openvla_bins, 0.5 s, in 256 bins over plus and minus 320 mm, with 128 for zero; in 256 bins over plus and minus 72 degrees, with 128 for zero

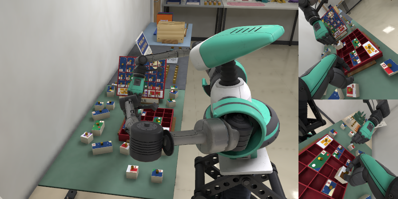R -54 24 1477, -5 85 53, -17 51 -84, 0, tips 15 36 124, 16 59 126, 7 43 68, -10 41 61, -21 40 55. L -56 138 1304, 1 89 45, -6 45 -89, 10, tips 15 -29 124, 15 -65 126, 6 -43 74, -10 -40 66, -21 -39 59. Base. Camera 826, 0 -89 -46

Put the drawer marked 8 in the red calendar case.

152 133 119 130 63 98 0 128 128 128 128 128 128 128 128 128 128 128 128 128 128 128 112 134 121 128 68 98 27 128 128 128 128 128 128 128 128 128 128 128 128 128 128 128 128 128 128
